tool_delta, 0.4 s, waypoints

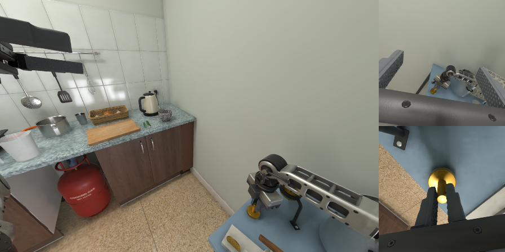R 258 503 286, 0 100 0, 19 0 -98, 14. L -193 -1 230, 83 17 53, 56 -29 -78, 110. Base. Camera 559, 0 47 88, 100 0 0

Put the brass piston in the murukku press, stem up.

R501500505500500500514 L500500500 B500500500
